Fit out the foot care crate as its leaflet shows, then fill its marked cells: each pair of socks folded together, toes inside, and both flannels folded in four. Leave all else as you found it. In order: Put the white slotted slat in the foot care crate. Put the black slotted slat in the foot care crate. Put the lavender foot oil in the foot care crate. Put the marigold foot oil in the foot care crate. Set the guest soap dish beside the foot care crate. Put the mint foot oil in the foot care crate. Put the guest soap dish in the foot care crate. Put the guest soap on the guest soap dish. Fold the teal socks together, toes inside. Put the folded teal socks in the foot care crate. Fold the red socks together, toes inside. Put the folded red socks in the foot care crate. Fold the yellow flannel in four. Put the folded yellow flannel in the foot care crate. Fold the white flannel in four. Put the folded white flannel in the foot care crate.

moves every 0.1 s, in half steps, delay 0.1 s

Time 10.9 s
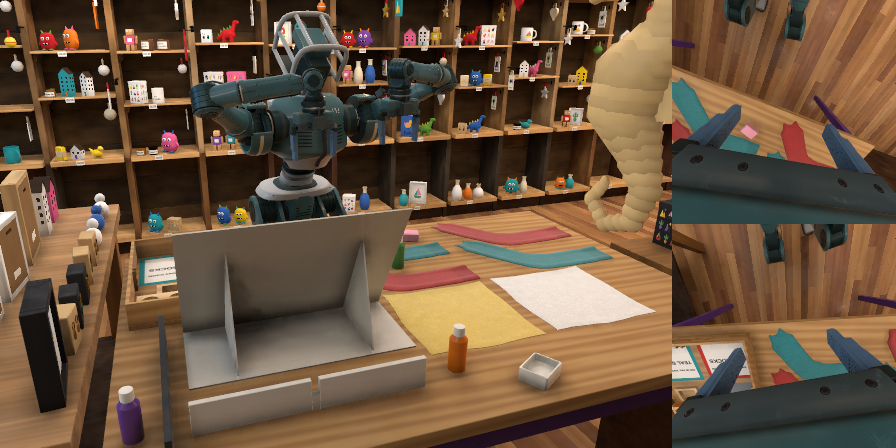C519 R484586634500600500588500547110e410543630 L549580666500600499588500547110e592538727

hold
B500500498
B502501493
B503503486
B505504479
B507505472
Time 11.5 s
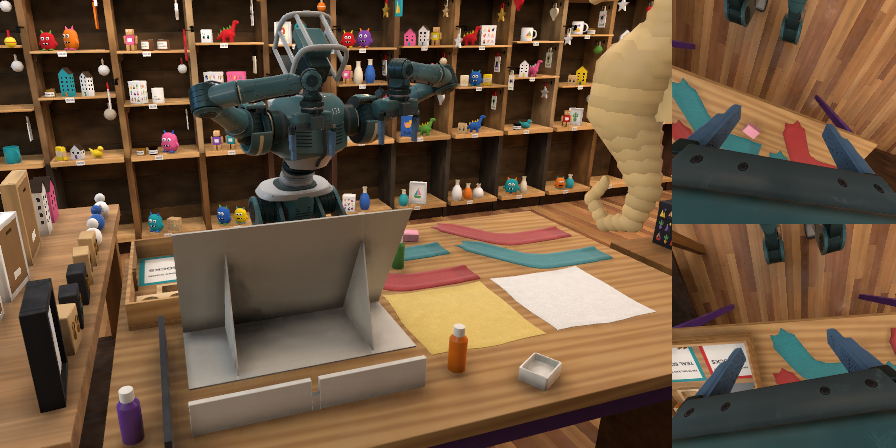C519 R482586633500600500590500545110e407543632 L549580664500600500589500545110e593538722

B508506465
B510507458
B511508452
B513509446
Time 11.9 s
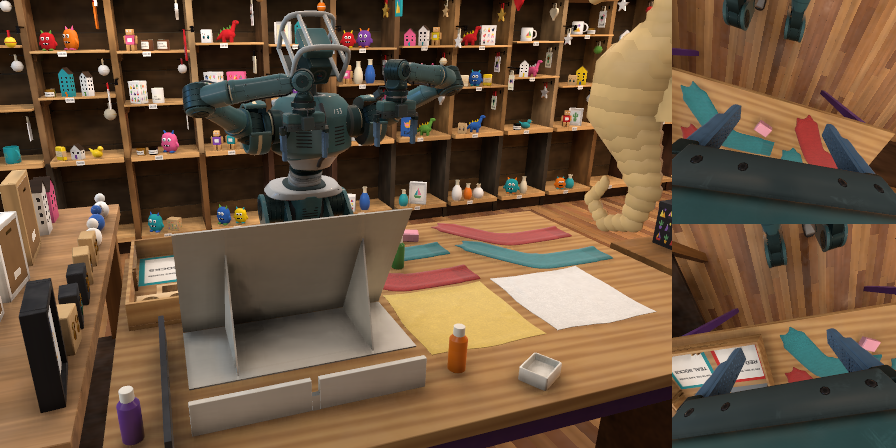C519 R475586630500600499594500535110e400543638 L544580654500600499594500535110e594538705

B514510440
B515511435
B516511431
B517512427
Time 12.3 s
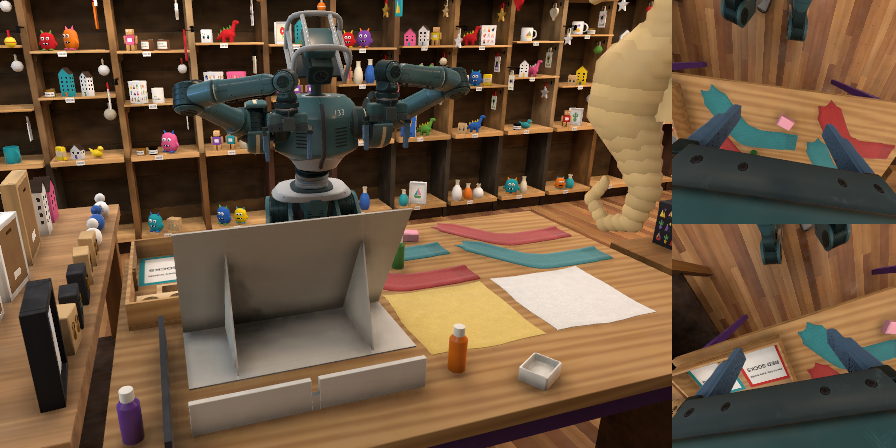C519 R464586628500600500598500520110e392543646 L536580641500600500598500520110e594538686

B518512423
B519513420
B520513417
B520514415
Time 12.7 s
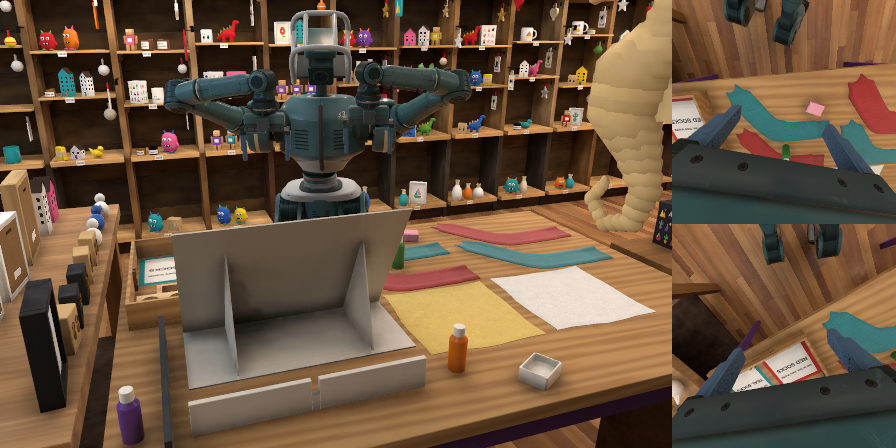C519 R446586628500600500600500494110e379543666 L519580622500600500600500494110e584538647

B520514414
B521514414
B521514413
B521514414
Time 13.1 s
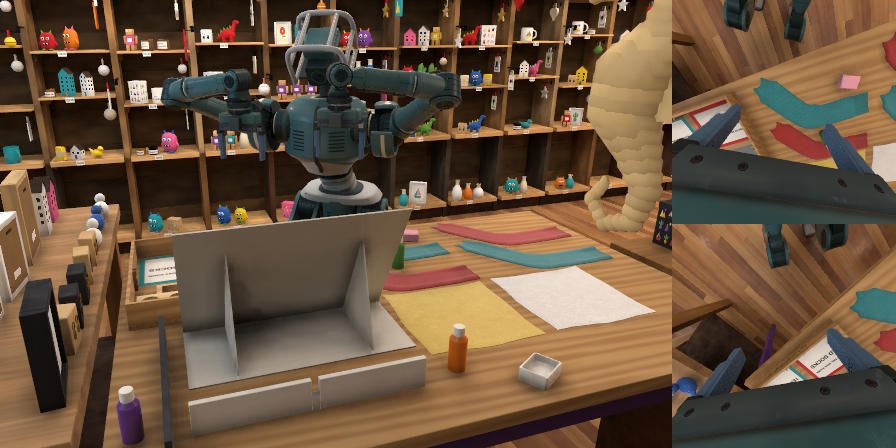C519 R428586633500600500595500469110e373543686 L497580608500600500595500469110e567538616

B520513415
B520513417
B519513418
B518513421
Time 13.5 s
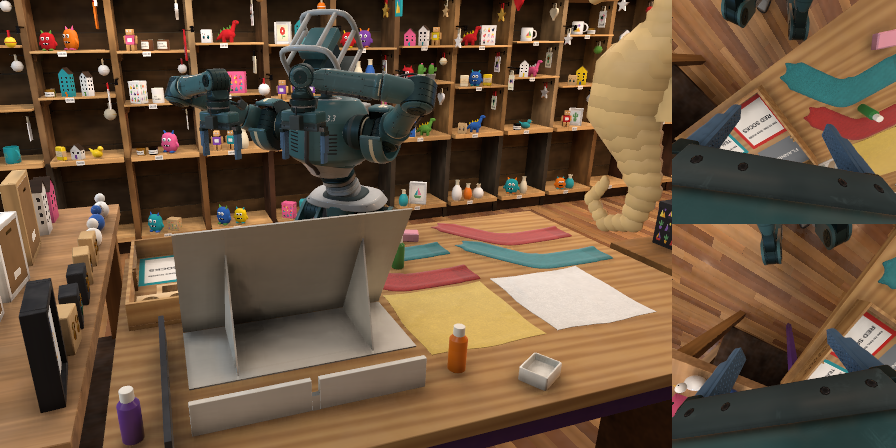C519 R412586641500600500585500447110e373543707 L473580601500600500585500447110e543538591

B518512425
B517512429
B516511433
B514510438
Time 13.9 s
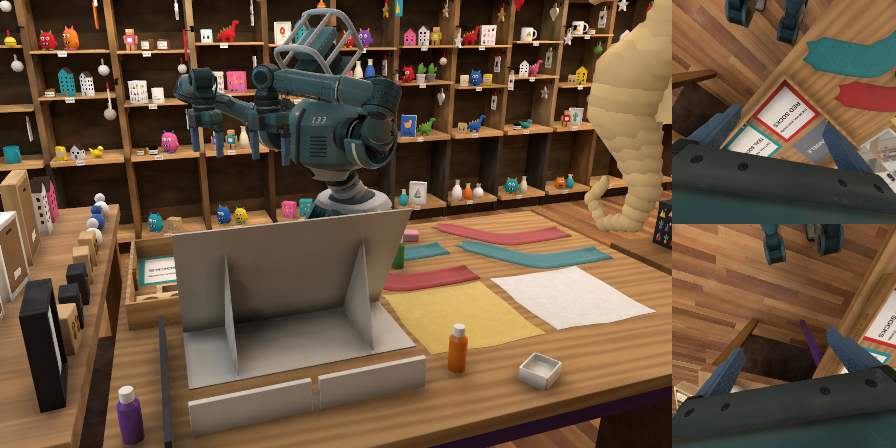C519 R401586652500600500571500429110e376543724 L451580599500600500571500430110e518538575

B513509443
B512509449
B511508455
B509507462
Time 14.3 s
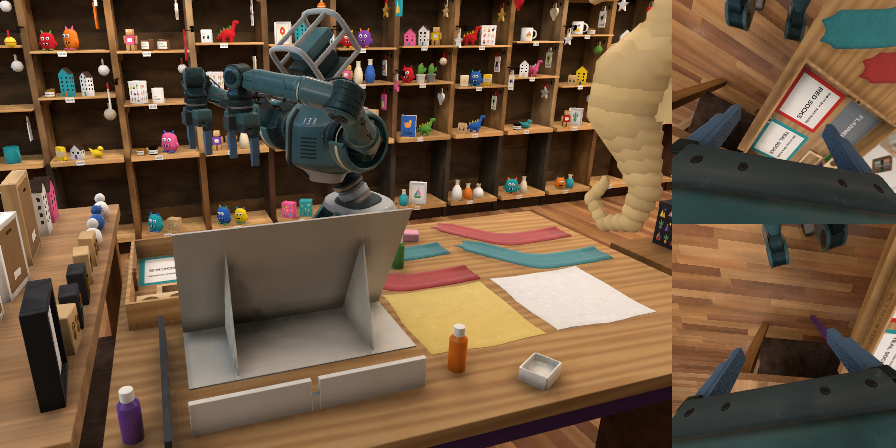C519 R394586661500600500558500419110e381543736 L435580601500600500559500419110e498538567

B507505469
B505504476
B504503482
B502502489
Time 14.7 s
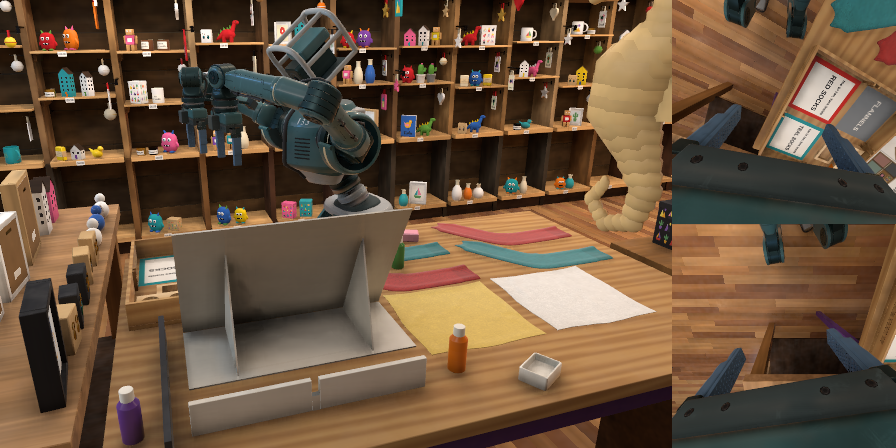C519 R391586667500600500551500414110e384543741 L427580603500600500551500414110e488538564

hold
hold
hold
hold
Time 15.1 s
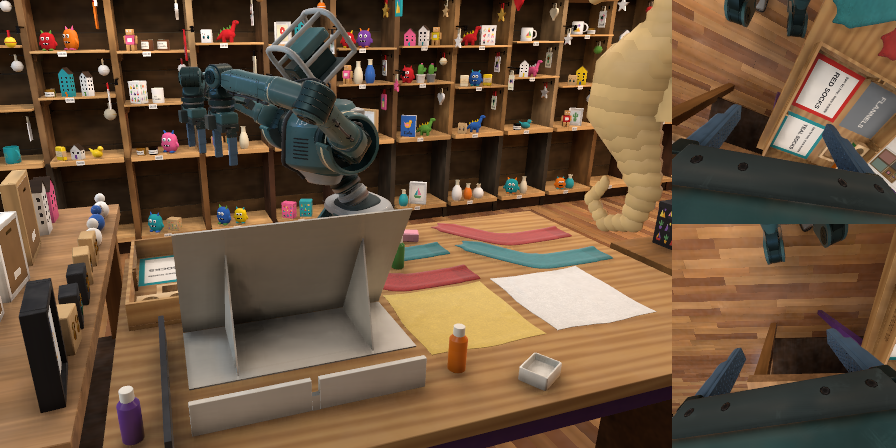C519 R391586668500600500550500413110e384543742 L426580604500600500550500414110e487538564

R500502500 L500502500
R500512500e500512500 L500512500e500512500
R500526500e500528500 L500526500e500526500
R500542500e500540500 L500542500e500540500
R500552500e498546500 L500552500e500546498
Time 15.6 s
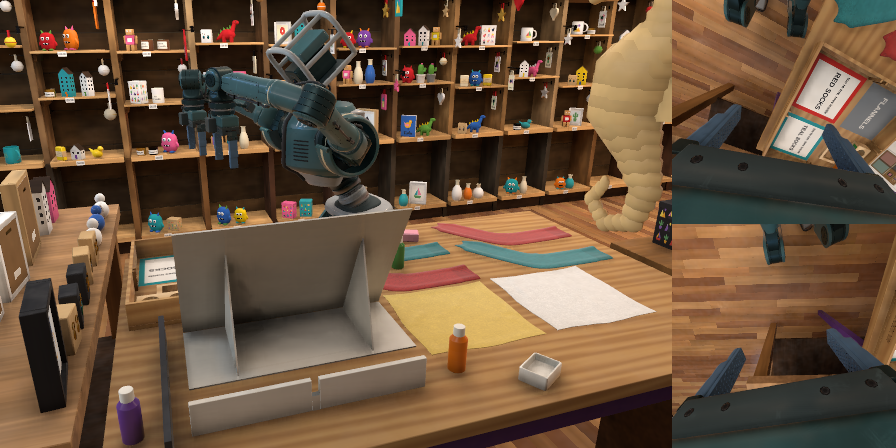C519 R391589668500600500550500414110e384546742 L426583604499600500550500414110e487540563

R500552500e498546500 L500552500e500546498
R500544500e500542500 L500544500e500542500
R500540500e500542500 L500540500e500542500
R500540500e500542500 L500538500e500542500
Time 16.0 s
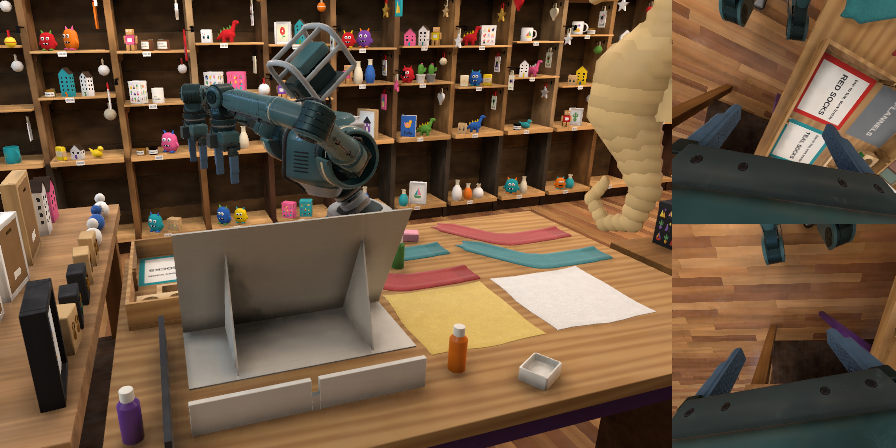C519 R391600668500600500550500414110e384558742 L426594604500600500550500414110e487552563

R498542500e500542500 L500542498e500542500
R500540500e500540500 L500540500e500542500
R500530500e502536500 L500530500e500536502
Re502522498 L500514500e501522504
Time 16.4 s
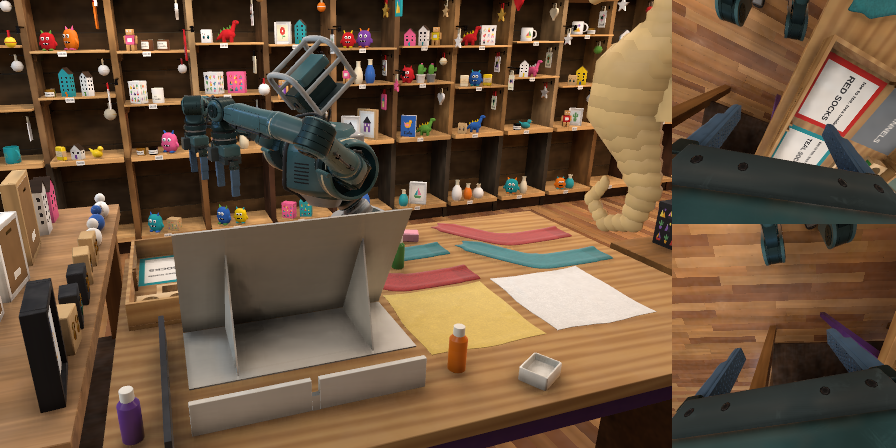C519 R391609668500600500550500413110e384566742 L426603604500600500550500414110e487561563

R500502500
hold
hold
hold
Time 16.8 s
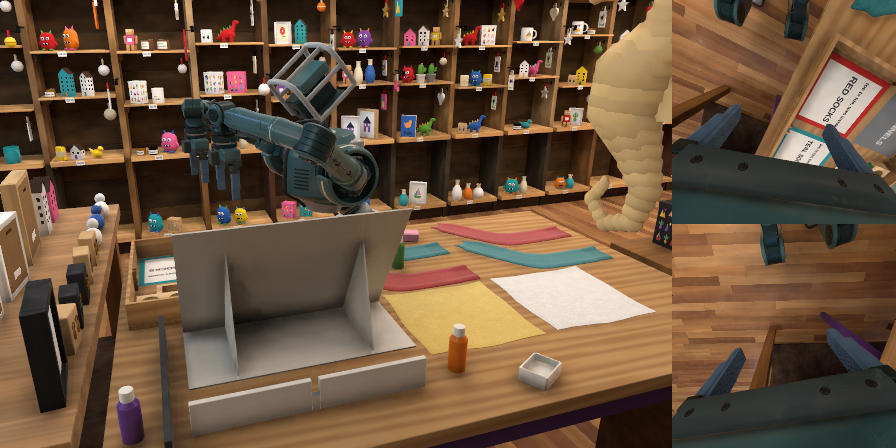C519 R391610668500600500550500414110e384567742 L426603604499600500550500414110e487561564

hold
B500501500
B500503500
B501505500
B501507500
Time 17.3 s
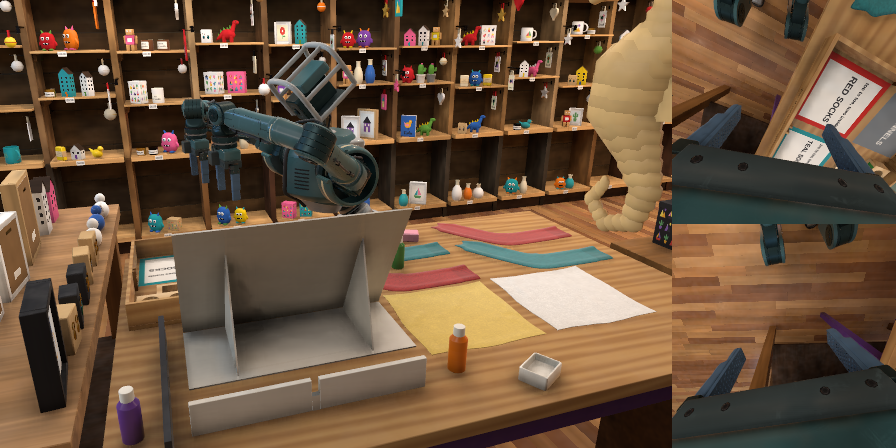C519 R391610667500600500550500413110e385567741 L426604603500600500550500414110e488561563

B501508500
B501509500
B502510500
B502510499
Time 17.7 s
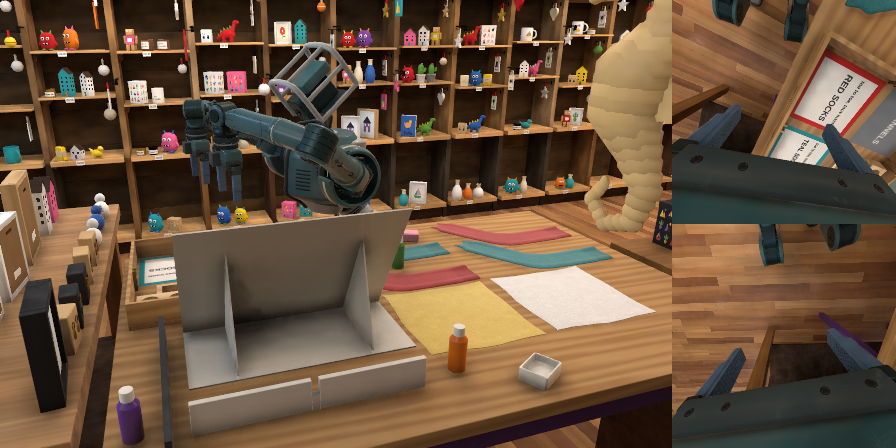C519 R392610664500600500550500413110e386567737 L427604600500600500550500414110e489561559

B502509499
B501508500
B501507500
B501506500
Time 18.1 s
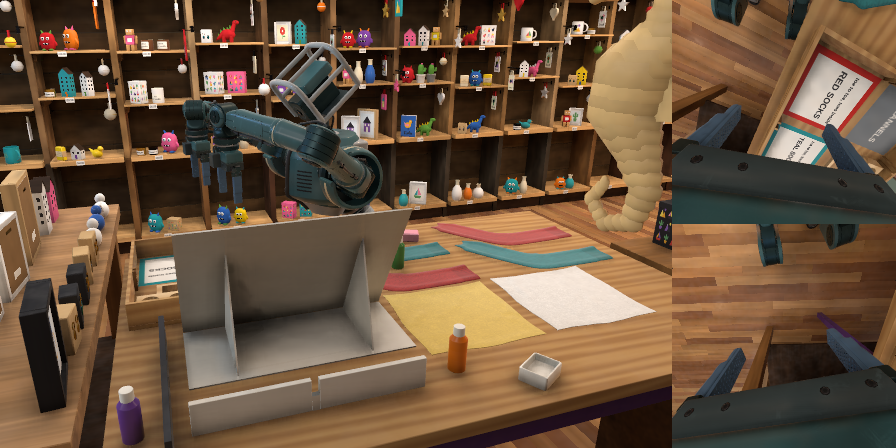C519 R393610660500600500550500413110e387567734 L428604596500600500550500414110e490561556

hold
hold
hold
hold
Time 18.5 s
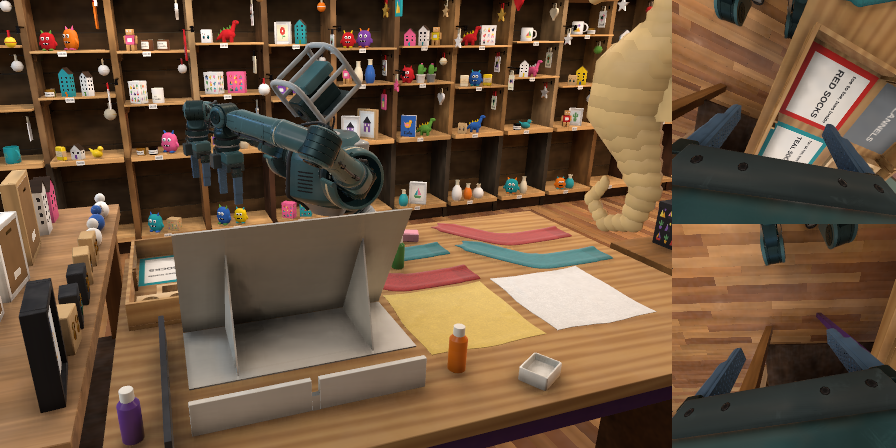C519 R394610659500600500550500413110e388567733 L429604595500600500550500414110e490561555

hold
hold
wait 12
L527492480503488506500
L555482460506474513495
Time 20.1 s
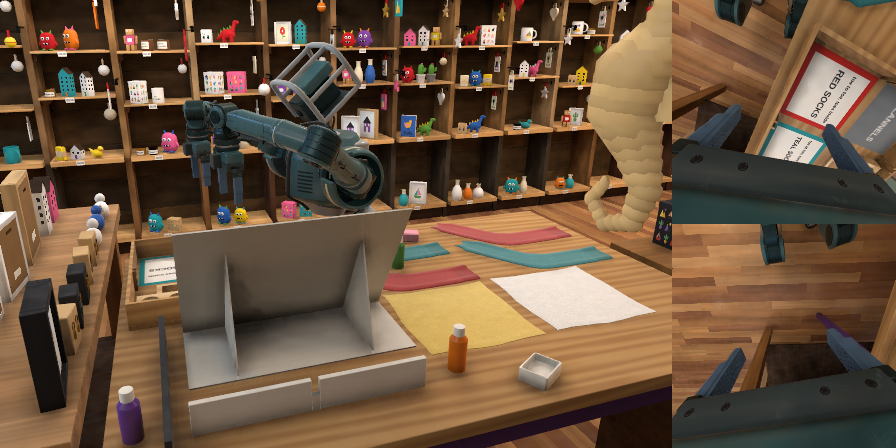C519 R394610659500600500550500413110e388567733 L431603594498600501553501415110e493562554

L567476448509468517500
L565478450510470515500
L563478450510470515500
L565478450508470515495e599538487
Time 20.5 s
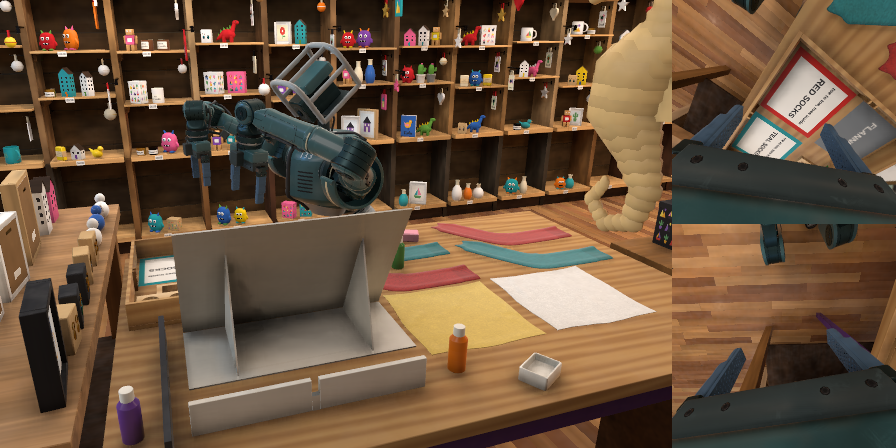C519 R394610659500600500550500413110e388567733 L445598583485599506570515430105e515569547

L565478450508470515500e594542494
L565478450508470515500e587548499
L563478448508470515500e580550504
L563476448508468513495
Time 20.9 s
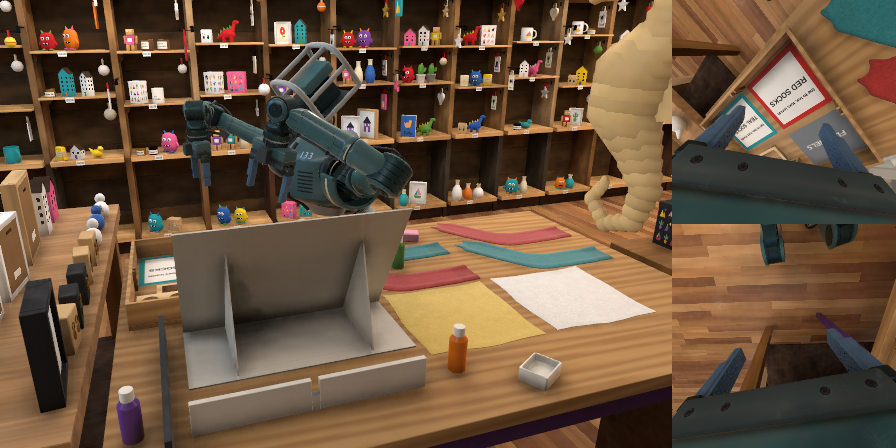C519 R394610659500600500550500413110e388567733 L457594574474596507580526445100e530576546

L565476448508468513500
L565476448506470515500
L565478448506470515500
L565478448508470515495
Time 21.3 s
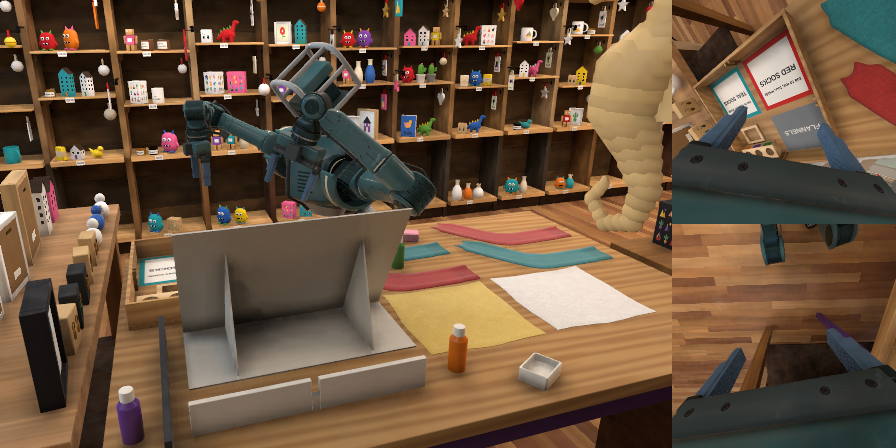C519 R394610659500600500550500413110e388567733 L473589562460592505587539469095e547591549

L565476448508470515500
L563478448508470515497
L550484458508476511500
Re500500498 L539490466505480509500e527514516
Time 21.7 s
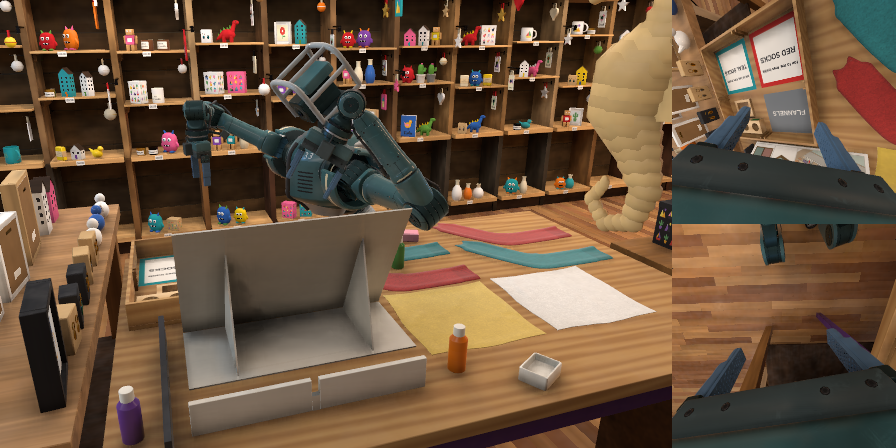C519 R394610659500600500550500413110e388567733 L484585552451587502586549488087e553598552

L534492471503484508500e529508518
L540494468505482507497e534510521
L549494460506476511500
L558498453508472515497
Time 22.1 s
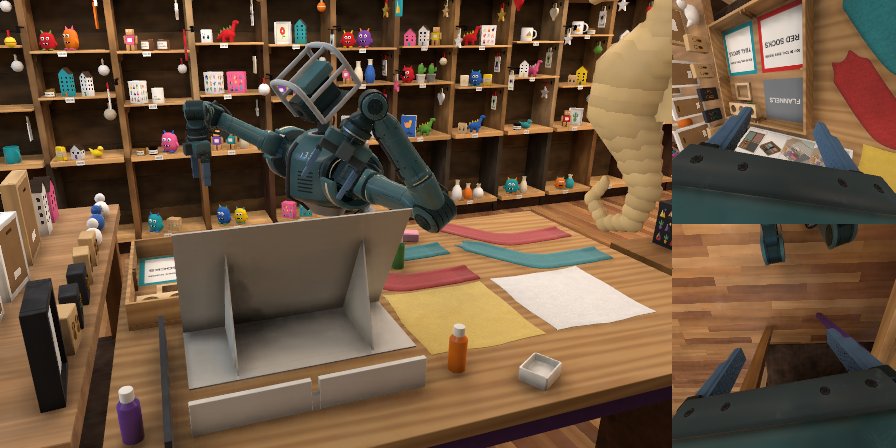C519 R394610659500600500550500413110e387567733 L494583544444583498583556504084e560602557

L561502448509470517500e540526535
L561504448508470515496e547516544
L561504448508468515500e548508548
L561504448508468515497e548502551
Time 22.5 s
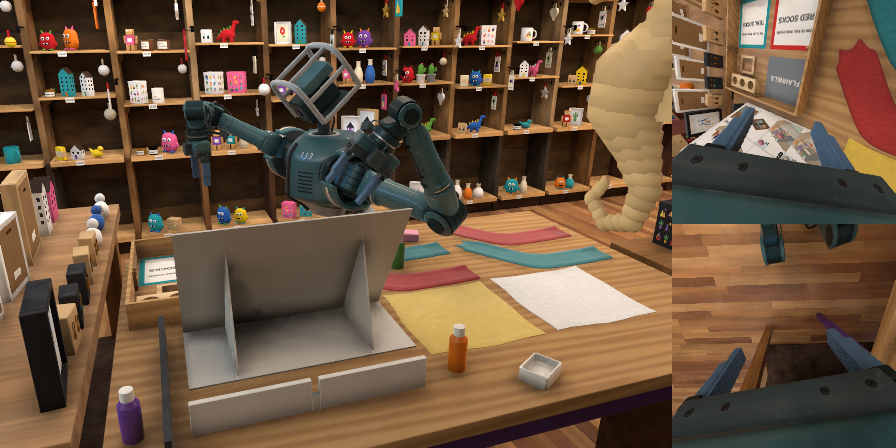C519 R394610659500600500550500413110e387567733 L507584533436576489572564526077e569606566

L563504448508470515500e544498550
L563504450508470515496e540490549
L563504450508470515500e538488551
L563502448508468515497e526492537
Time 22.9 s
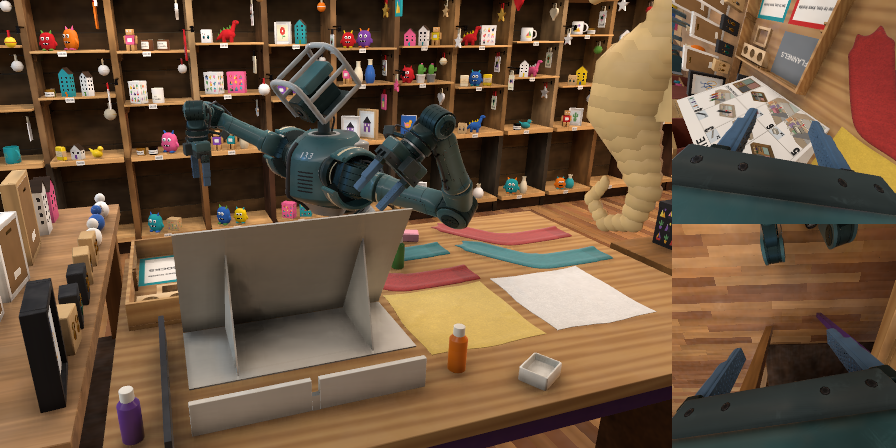C519 R394610659500600500550500413110e387567733 L521585523432570479557569545070e578605576

L563502448508468515500
L563504446508470515496
L563504448508470515500
L561504446506468515497
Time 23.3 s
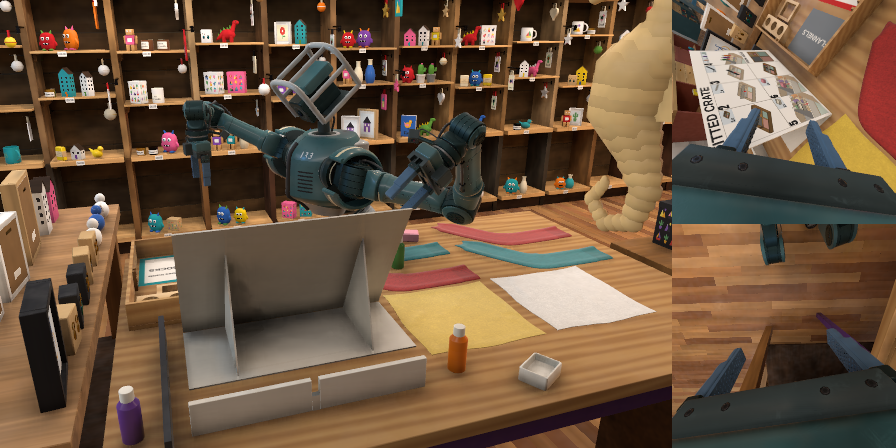C519 R394610659500600500550500413110e387567733 L535585512430564468538571560063e580605580

L558508443506468515500
L551514438508470515500
L540520431508470515500
L532524427508468515495
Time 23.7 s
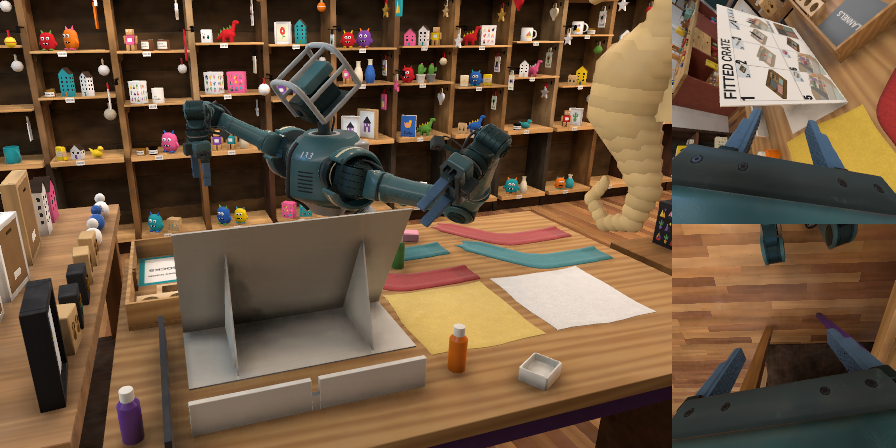C519 R394610659500600500550500413110e387567733 L546588499431558456515570570060e580604580

L527526421508468515500e487504480
L525528421508468515500e484504474
L524530420508470515500
L525528421508470515495
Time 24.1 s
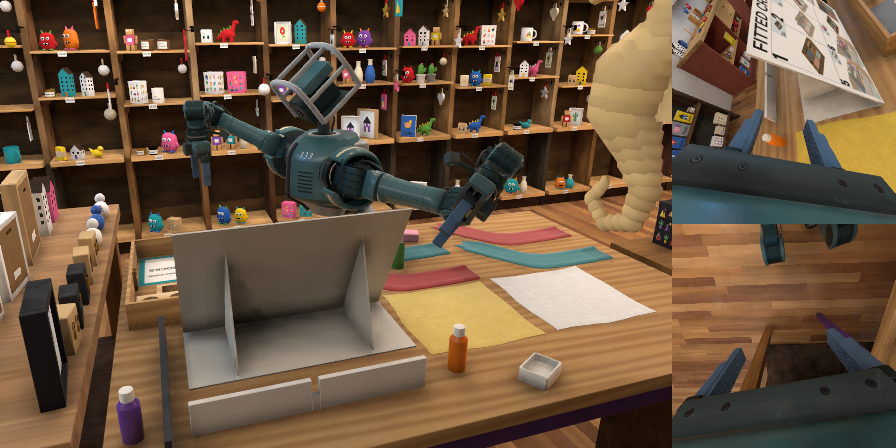C519 R394610659500600500550500413110e387567733 L551594482436554445491565575055e577605575

L525528421508468515500
L520524432506472513500
L511514462503484508500
hold
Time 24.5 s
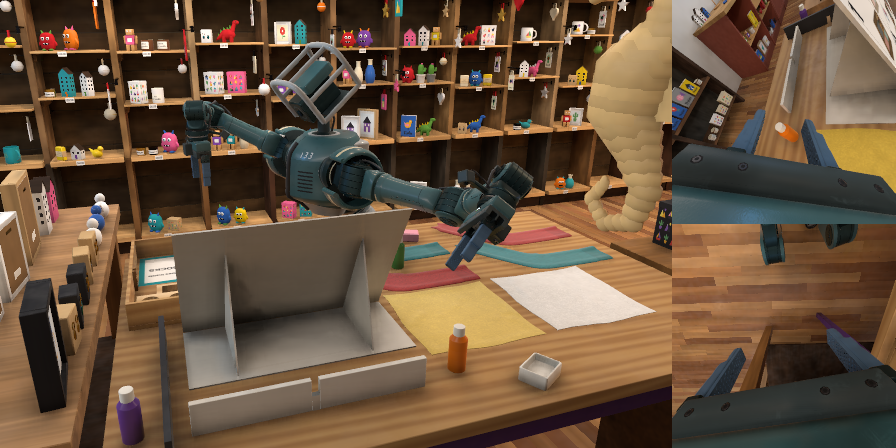C519 R394610659500600500550500413110e387567733 L556599469442552437472560575050e574603570

hold
hold
L489508481
L478516463
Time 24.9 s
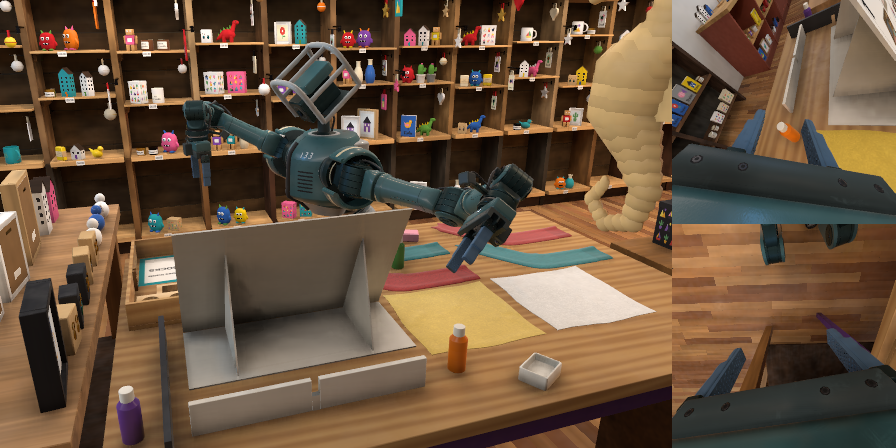C519 R394610659500600500550500413110e387567733 L555600468443551436471560575050e573603570

L473522453
L475522455
L475520455
L473520455
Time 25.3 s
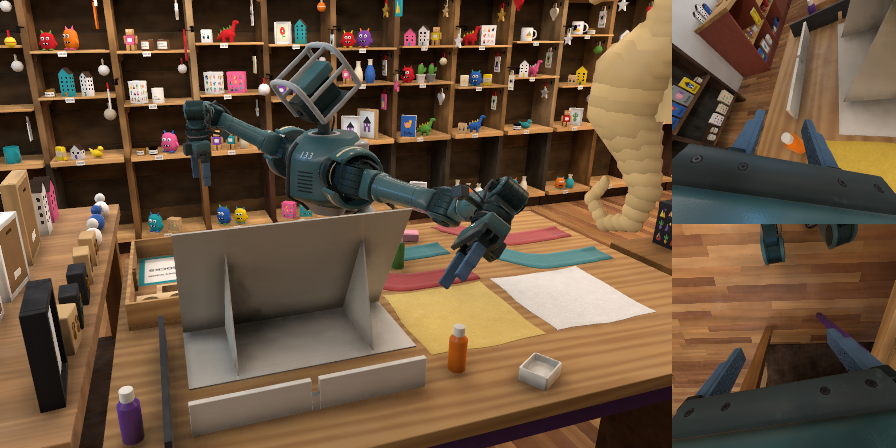C519 R394610659500600500550500413110e387567733 L550604459442551437471560575050e567601562

L474520459
L473518466
L472514472
L470514476
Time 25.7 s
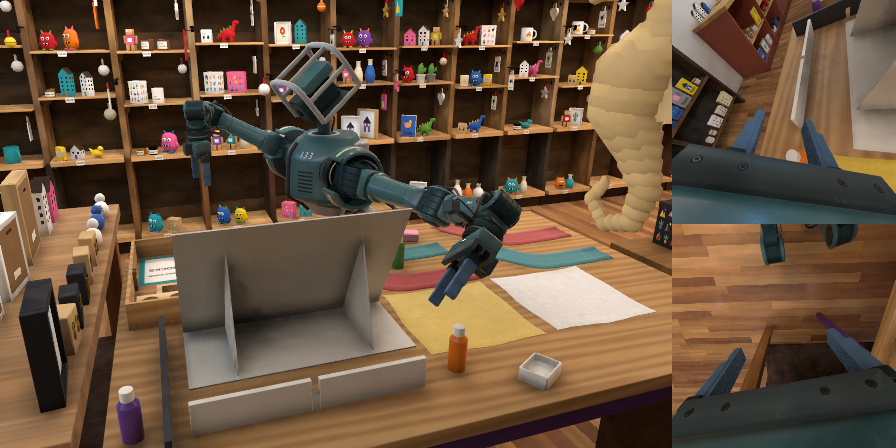C519 R394610659500600500550500413110e387567733 L545608452442551437472560575050e561599558

L468514478
L468514478
L468512478
L469512480
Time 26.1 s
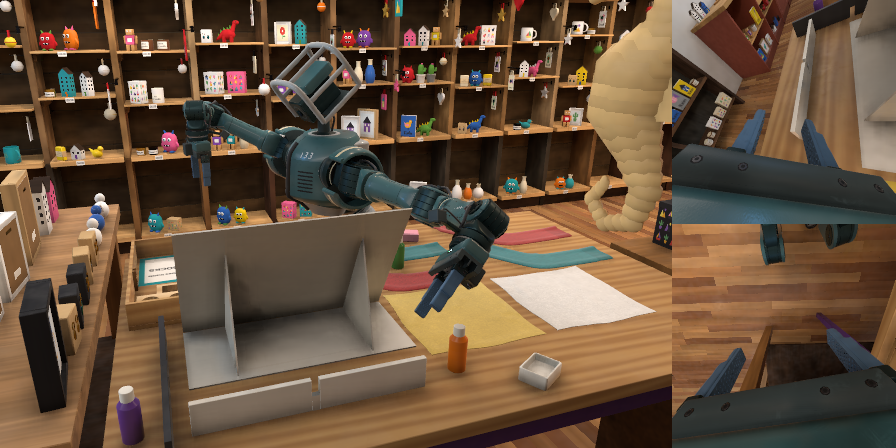C519 R394610659500600500550500413110e387567733 L537611446442551436471560575050e555597553

L471514482
L476516485
L478518489
L481518493
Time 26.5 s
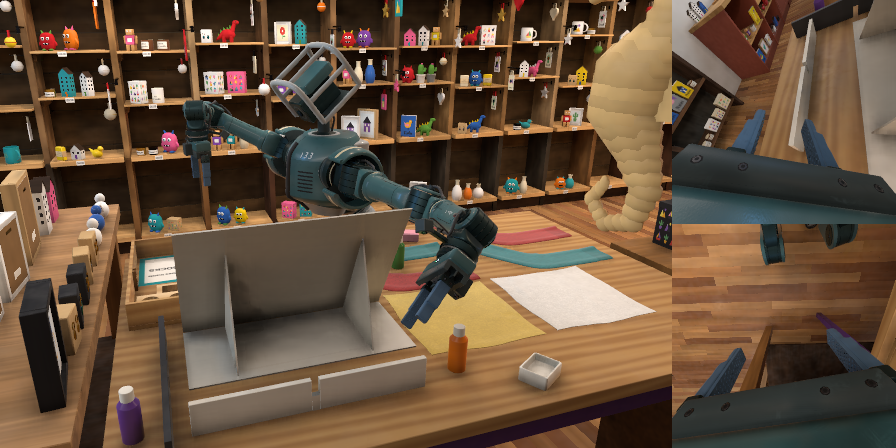C519 R394610659500600500550500413110e387567733 L532614443443551436471560575050e551597551

L481518495
L481518495
L481518493
L481518493
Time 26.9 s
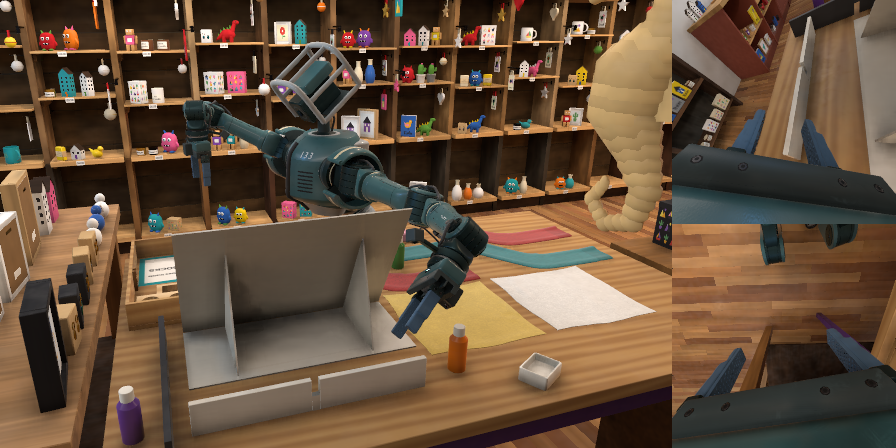C519 R394610659500600500550500413110e387567733 L528618442443551436471560574050e550597551

L483518492
L483518494
L483518494
L483518494
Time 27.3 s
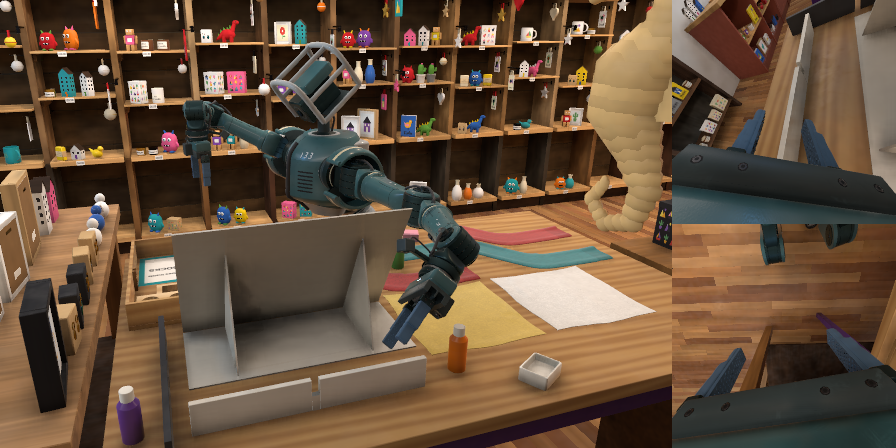C519 R394610659500600500550500413110e387567733 L524621440443551436471560574050e549597550

L489512496
hold
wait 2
L498502500
L498506498
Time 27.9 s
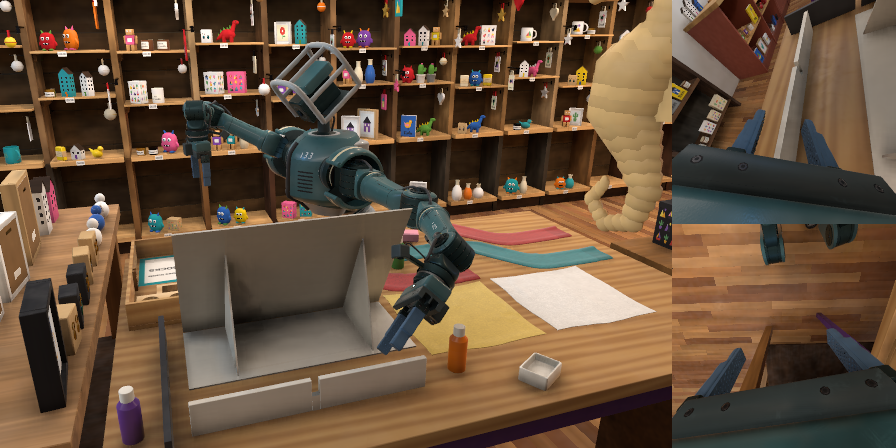C519 R394610659500600500550500413110e387567733 L522623440443551436472561574050e548597549

L497510496
L495512497
L495512497
L497512496
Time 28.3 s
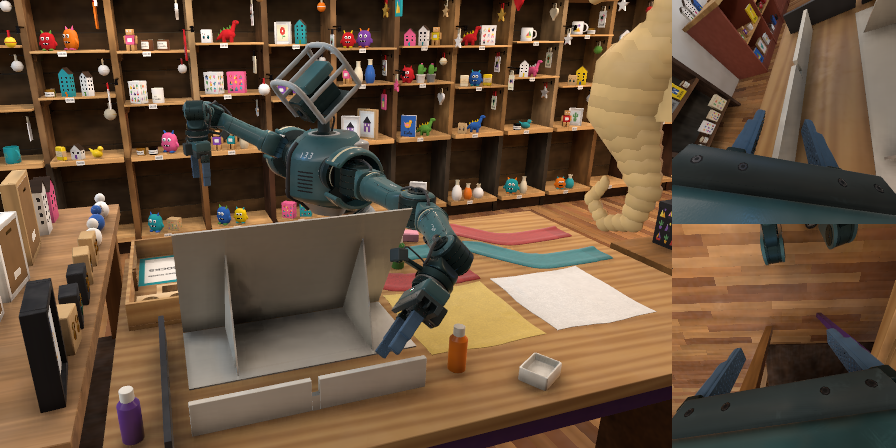C519 R394610659500600500550500413110e387567733 L521625439443551436472561574050e546598549

L497510496
L495510497
L495512497
L498512498
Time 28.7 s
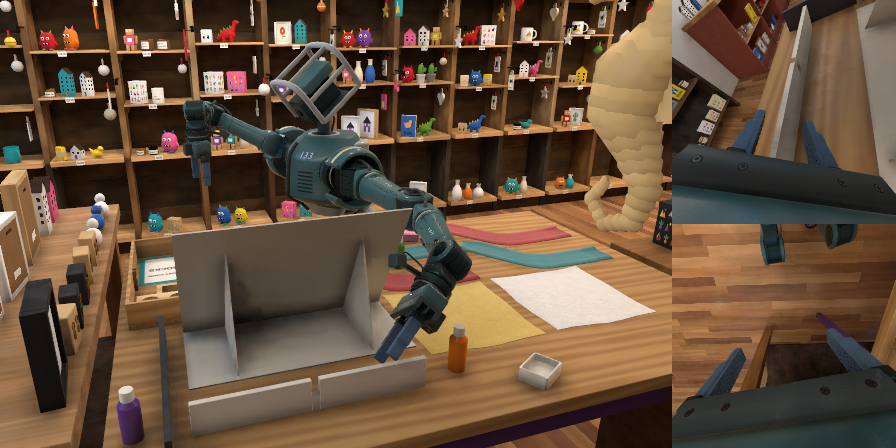C519 R394610659500600500550500413110e387567733 L521627438443551436472561574050e544598548

L498512498
L497512496
L495512497
L495512497
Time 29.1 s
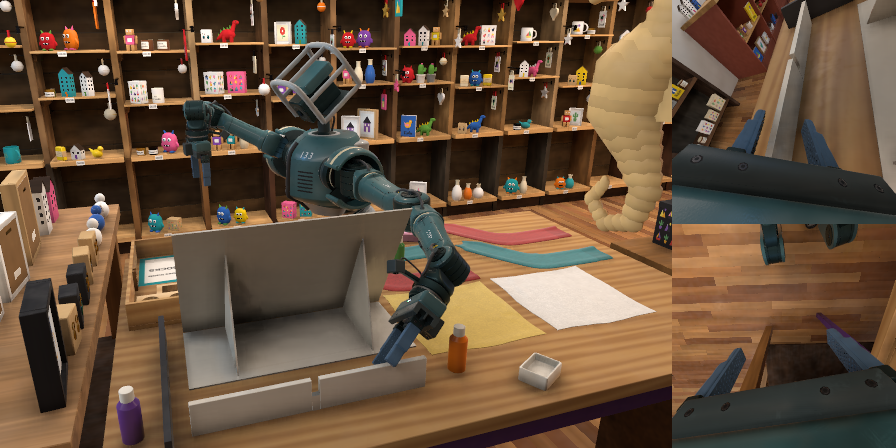C519 R394610659500600500550500413110e387567733 L520630438443551436472561574050e543599547

L497512496
L497510496
L498506498
hold
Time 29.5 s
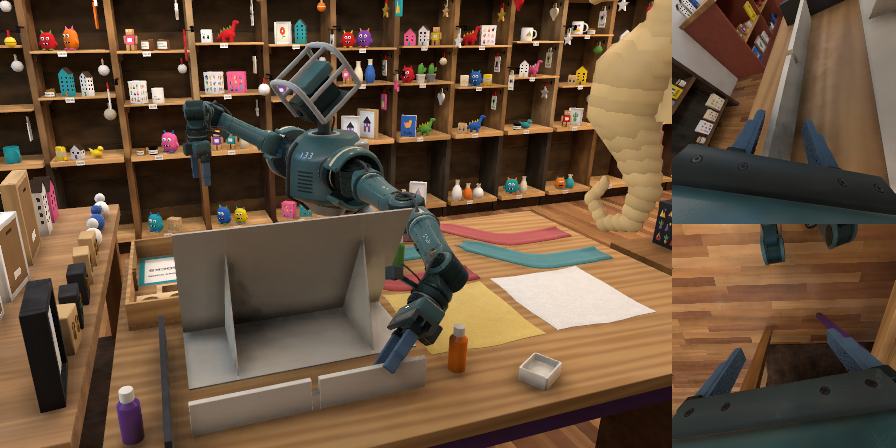C519 R394610659500600500550500413110e387567733 L519632437443551436472561574050e540600546

hold
L498502502500500500494
L499502504500500502488
L499504504
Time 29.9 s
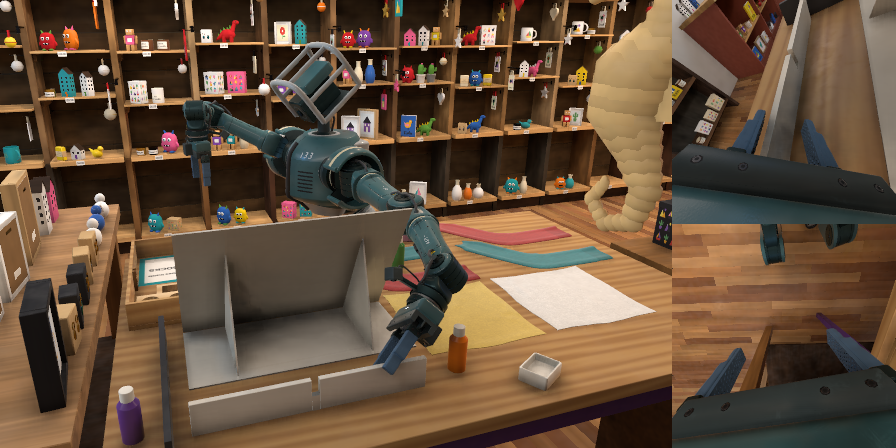C519 R394610659500600500550500413110e387567733 L519632437443551436471561574042e542599547

L499504504502500500494
L499504504
L499502504500500500495
L499504504
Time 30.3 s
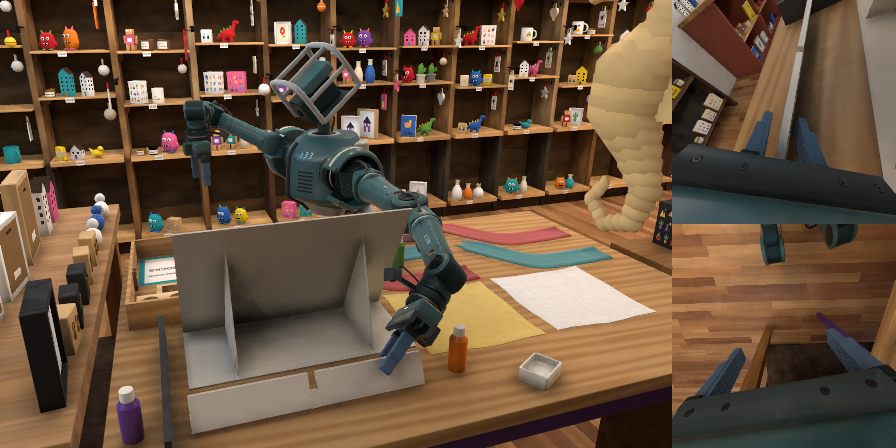C519 R394610659500600500550500413110e387567733 L519633438442552436471560575028e544599548

L499504504500500500494
hold
L499502504500500500494
L499504504
